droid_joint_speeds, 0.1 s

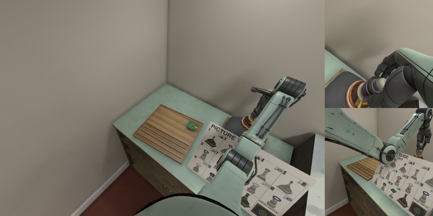R joints 19 48 81 4 -92 -6, 787 -207 264, -1 -1 -100, 98 -20 0, 52, tips 20 20 149, 31 91 151, 8 91 150, -13 49 77. Torso joints 599. Base. Camera 103 35 819, 62 30 -72, 43 -90 0

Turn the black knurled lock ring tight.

[0.25, 0.26, -0.57, 1.05, -0.09, -1.52, 0.56, 0.000, 0.000, 0.000, 0.000, 0.000, 0.000, 0.000, 0.000, 0.000, 0.000, -0.001, 0.010, 0.000, 0.000, 0.000, 0.00]
